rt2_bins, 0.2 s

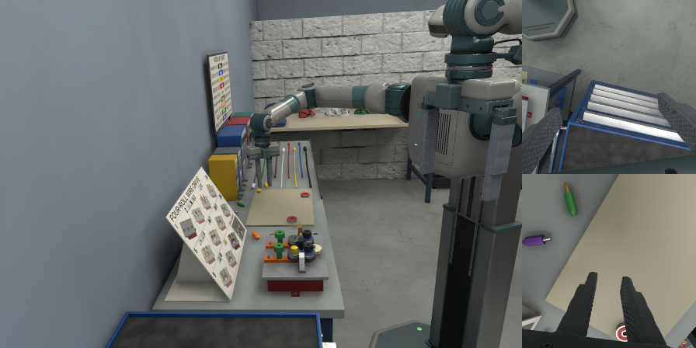R 554 -451 125, 0 1 -100, -100 -2 0, 32. L 510 490 449, 0 0 -100, 0 100 0, 128. Base. Camera 994 969 684, -27 -91 -33, -95 30 -5

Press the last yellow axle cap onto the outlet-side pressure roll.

0 122 84 124 129 128 103 192 128 128 128 128 128 128 0 128 128 128
